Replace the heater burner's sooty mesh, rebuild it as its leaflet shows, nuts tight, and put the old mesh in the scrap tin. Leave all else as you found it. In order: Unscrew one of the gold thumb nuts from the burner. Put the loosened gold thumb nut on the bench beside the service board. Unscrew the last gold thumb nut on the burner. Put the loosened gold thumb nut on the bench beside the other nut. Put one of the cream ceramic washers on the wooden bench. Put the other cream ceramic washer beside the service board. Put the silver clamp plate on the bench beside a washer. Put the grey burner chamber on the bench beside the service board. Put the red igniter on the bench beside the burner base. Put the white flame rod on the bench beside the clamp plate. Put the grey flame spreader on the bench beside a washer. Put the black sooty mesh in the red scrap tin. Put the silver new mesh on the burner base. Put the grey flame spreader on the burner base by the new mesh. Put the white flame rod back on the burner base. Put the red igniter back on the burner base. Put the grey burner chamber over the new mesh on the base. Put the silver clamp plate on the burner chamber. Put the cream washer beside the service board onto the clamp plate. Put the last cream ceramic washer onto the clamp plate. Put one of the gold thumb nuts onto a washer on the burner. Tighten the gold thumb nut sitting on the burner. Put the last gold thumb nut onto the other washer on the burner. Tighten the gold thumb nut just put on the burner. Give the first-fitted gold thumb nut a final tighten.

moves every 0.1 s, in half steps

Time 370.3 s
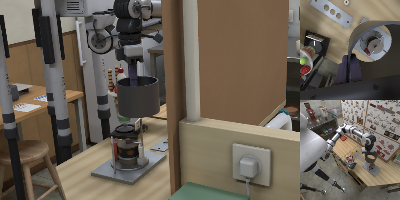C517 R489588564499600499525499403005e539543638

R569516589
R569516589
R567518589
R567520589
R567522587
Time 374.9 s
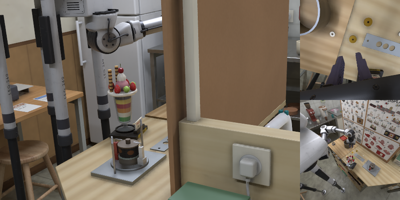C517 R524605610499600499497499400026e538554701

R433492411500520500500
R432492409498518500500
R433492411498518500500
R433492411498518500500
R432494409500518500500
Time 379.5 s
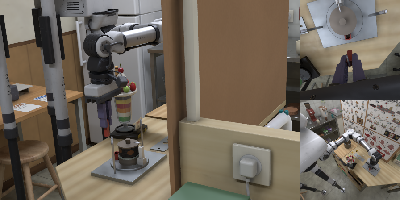C517 R465612545499600499451499413011e527552611

R439580534
R456570524
R478560512
R492546503
R498532502
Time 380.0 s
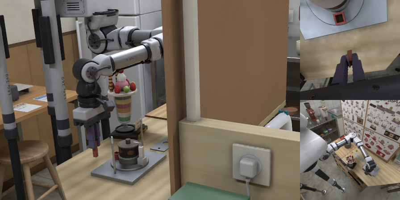C517 R456629550499600500451499413011e525561607

R500516500
hold
R500504500
hold
R500504500498500500515
hold
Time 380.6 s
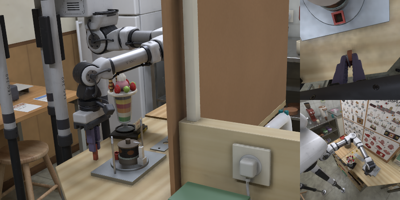C517 R456631551499600499451499413011e525561607

hold
hold
R500496500
R500478500
R502458498
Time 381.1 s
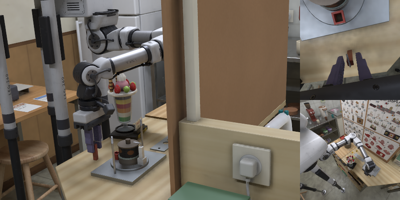C517 R456630551499600499451498413026e525561608

R513438492
R528428485
R554438472502502500500
R578452457
R588462449
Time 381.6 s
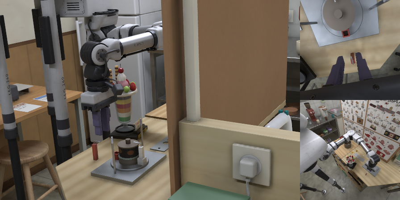C517 R466615545499600499450499413026e527554611

R590462449
R591462451
R587466451
R574490460
R553514470500502500500
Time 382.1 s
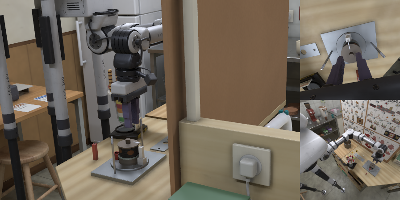C517 R488606532499600499450499413026e528551613

R530536484
R509540494
R500528500
hold
hold
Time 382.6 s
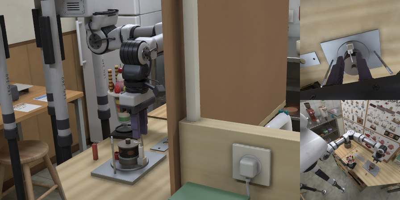C517 R492613530499600499449499414026e528555613

hold
R500518498500498498500
R500536498500496498500
R498548498
R500548500
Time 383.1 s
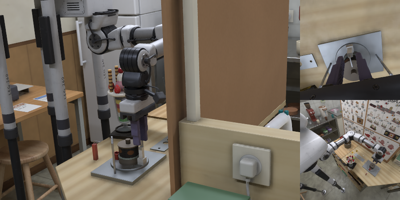C517 R492619530499600499451499413026e528558612

R500542500
R500530500
R500516500
hold
hold
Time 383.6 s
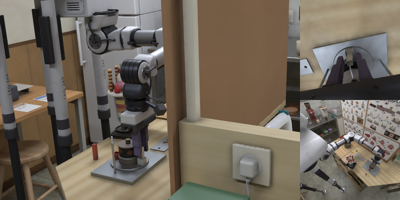C517 R492626530499600499451499413026e529561612

R500500500500500500474
hold
hold
hold
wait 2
R500496500
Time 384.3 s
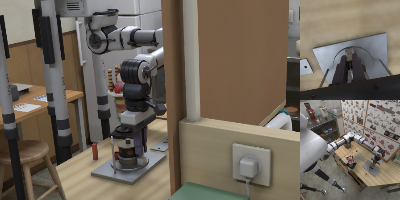C517 R492626530499600499451499413011e529561612

R500482500
R500466500
R500452500
R500442500
R502426502
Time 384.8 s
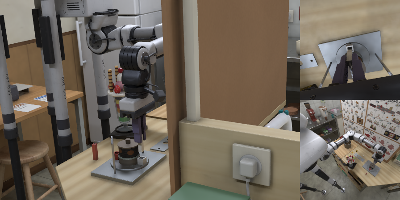C517 R492615530499600499451499413011e528556612

R510420508
R535452526
R559498546e536506554
R573532556
R574544558
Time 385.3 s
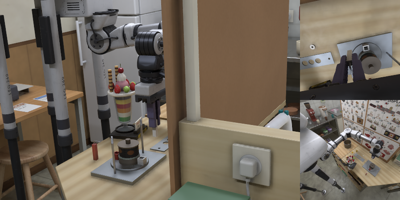C517 R504611539499600499451499413011e534553622

R574548558
R571548556
R562550550
R550550540
R529552523
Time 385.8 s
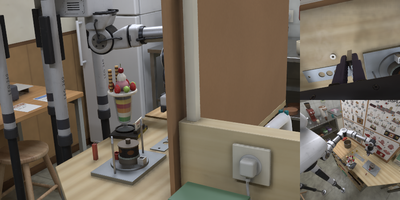C517 R520623552500600499451499413011e542560638

R512550508
R500540500
R500528500
R500514500
hold
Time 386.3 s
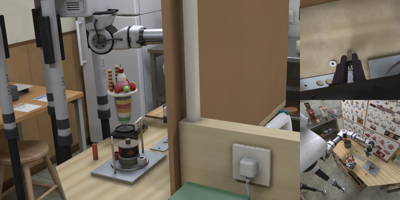C517 R520631552500600499451499413011e542564639

hold
R500504500502500500515
hold
hold
R500504500
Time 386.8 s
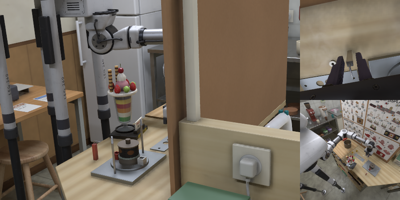C517 R520631552500600500451500413026e542564639

hold
hold
R500488500
R500468500
R493446497500496500503
R482430491498492500500
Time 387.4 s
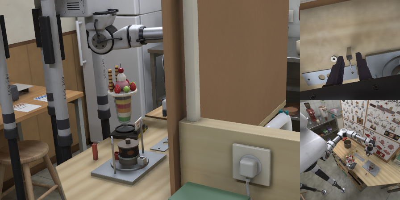C517 R519624552500600499452499412026e542561639

R465434484500482500500
R445448476500470500500
R431462468500464500500
R427466467500462500500
R427468467500462500500
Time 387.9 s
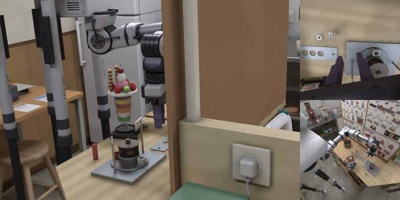C517 R506612546500600500475500403029e538553630

R427466467498460500500
R427466467498460500500
R427466467500460500500
R433480470500466500500
R445506476500472500500
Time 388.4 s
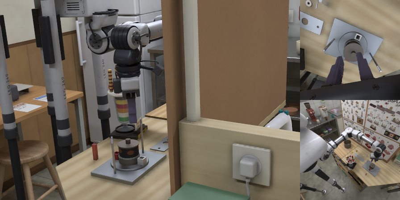C517 R485605537500600500512500401029e530548616

R465528484498480500500
R484540493
R498536498
R500520502
hold
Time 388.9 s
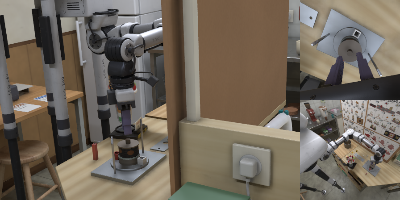C517 R482612535500600499518499402029e528551613

hold
hold
R500518500500500502500
R500536500
R500542500500500502500
R500534500
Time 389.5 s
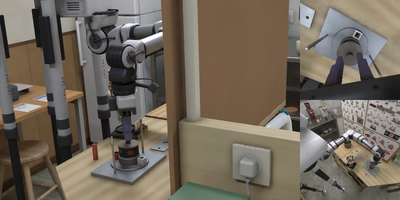C517 R482617535499600499518500402029e528554613

R500518500
hold
hold
R500500500500500500471
hold
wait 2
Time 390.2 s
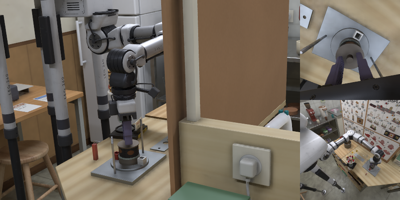C517 R482620535499600499518499402021e529555613

hold
hold
R500498500
R500482500
R500462500
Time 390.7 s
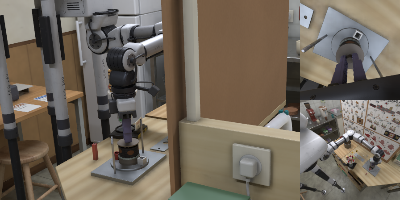C517 R482617535499600499518499402013e529554613

R507440505500496500500
R519426513500492500500
R540428529500482500500
R559442546500472502500
R571466556500466502500
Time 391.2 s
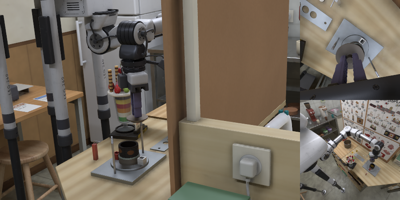C517 R492601542498600499533499406013e532546621

R576492559502462500500
R578514561502462500500
R578530561502464500500
R576542559500464500500
R574550558500464500500e526526575
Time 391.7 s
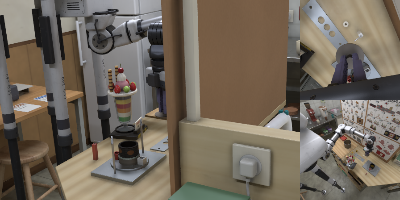C517 R512607558499600499562500422013e541546641

R574554558500464500500
R574552558502464502500
R574552558502464500500
R571552556500466500500
R557556546500474500500
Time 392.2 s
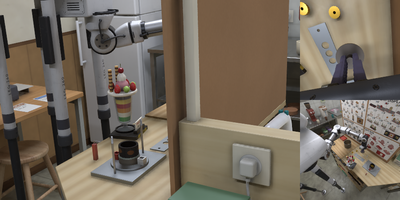C517 R530621573498600499584501445013e545553660

R541560533500480500500
R521558516
R507554507
R500542500
R500530498
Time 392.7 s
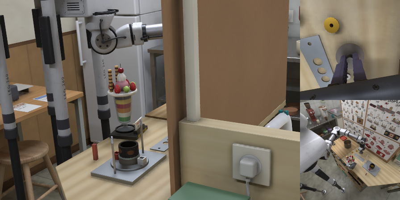C517 R534635576498600499587501450013e546559664

R500516500
hold
hold
R500506500500500500515
hold
hold
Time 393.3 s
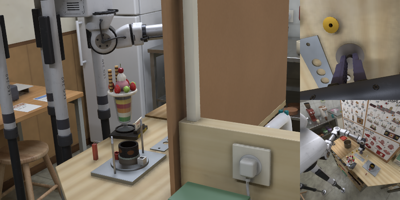C517 R534635576499600499587500450013e546560664

hold
hold
hold
R500488500
R500470500
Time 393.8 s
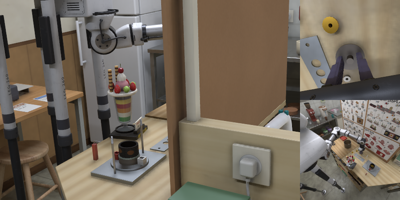C517 R534636576499600499587501450028e546560664

R495450495500496500540
R483438487500492500540
R464434472500486500540
R445438457502480502540
R433442447502476500540
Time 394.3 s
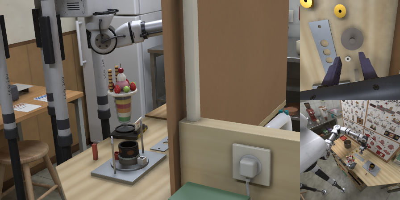C517 R528621570498600499591501459045e545552658

R431444446500474500526
R431444446500472500500
R431444446500472500500
R427452444500472500500
R424464441500472500500
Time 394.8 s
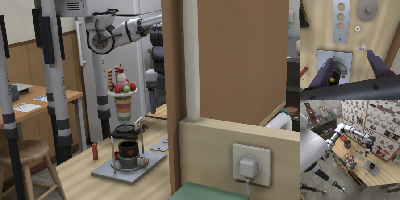C517 R509606556499600499598501482071e540544641

R421480437500470500500
R419492438500470500500
R417502438498470500500
R419506438498470500500
R434520449498474500500
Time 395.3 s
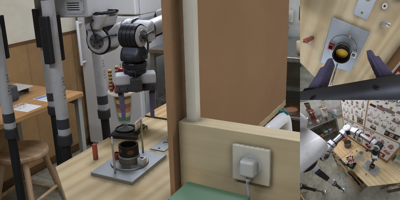C517 R488604540499600499600502510071e530541620

R457542467500482500500
R479554484
R493552493
R500536498498500500500
hold
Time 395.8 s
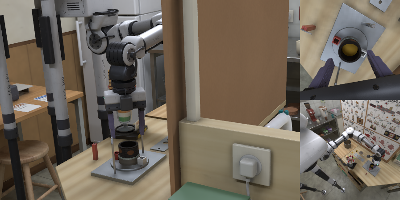C517 R482615535498600499598502518071e527546613

hold
hold
R500500500
R500502500
R500516502
R500530502502500500500
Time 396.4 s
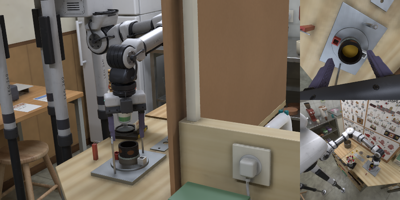C517 R482618535498600499598502518071e527547613

R500538500
R500536498
R500530500
R500524502
R500514500
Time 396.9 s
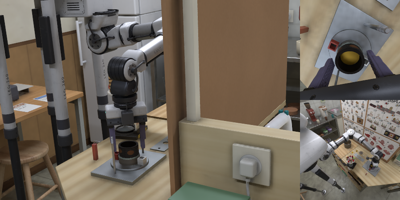C517 R482626535499600500598501518071e527551612

hold
R500500500
R500500502500500500481
hold
hold
hold
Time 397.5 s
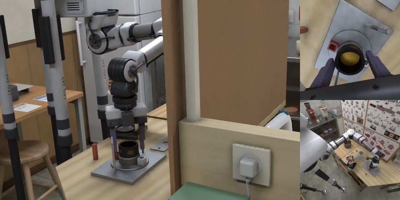C517 R482626535499600500598501518060e527551612

hold
hold
R500496500
R500480498
R500458500
R505432507500502500500
